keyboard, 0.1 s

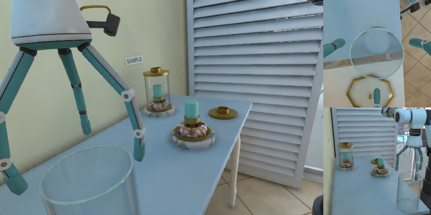R -122 140 231, 0 100 0, 34 0 -94, 147, tips 0 -80 200, 69 40 200, -69 40 200. Base. Camera 370, -2 33 94, 100 7 0

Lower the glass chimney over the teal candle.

> f11
